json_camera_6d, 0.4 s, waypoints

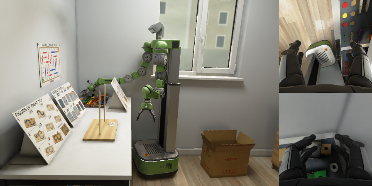R -639 -4 2343, -84 52 19, 9 -22 97, 50, tips 18 -33 146, 18 33 147, -18 33 147, -18 -33 147. L 57 223 1742, -4 97 22, -99 -7 15, 126, tips 18 74 147, 18 -74 147, -18 -74 147, -18 74 147. Base. Camera 1350, 4 -97 -22
{"right": {"position": [-0.639, -0.004, 2.343], "rotation": [-0.543, -0.829, -0.137, 0.085, -0.217, 0.972], "gripper": 0.050, "thumb": [0.018, -0.033, 0.146], "index": [0.018, 0.033, 0.147], "middle": [-0.018, 0.033, 0.147], "ring": [-0.018, -0.033, 0.147]}, "left": {"position": [0.057, 0.223, 1.742], "rotation": [-0.163, 0.211, -0.964, -0.986, -0.070, 0.152], "gripper": 0.126, "thumb": [0.018, 0.074, 0.147], "index": [0.018, -0.074, 0.147], "middle": [-0.018, -0.074, 0.147], "ring": [-0.018, 0.074, 0.147]}, "base": [0.000, 0.000, 0.000]}

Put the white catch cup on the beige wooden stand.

{"right": {"position": [-0.639, 0.008, 2.346], "rotation": [-0.541, -0.830, -0.138, 0.085, -0.217, 0.973], "gripper": 0.050, "thumb": [0.018, -0.033, 0.146], "index": [0.018, 0.033, 0.147], "middle": [-0.018, 0.033, 0.147], "ring": [-0.018, -0.033, 0.147]}, "left": {"position": [0.058, 0.223, 1.742], "rotation": [-0.163, 0.211, -0.964, -0.986, -0.071, 0.152], "gripper": 0.126, "thumb": [0.018, 0.074, 0.147], "index": [0.018, -0.074, 0.147], "middle": [-0.018, -0.074, 0.147], "ring": [-0.018, 0.074, 0.147]}, "base": [0.000, 0.000, 0.000]}
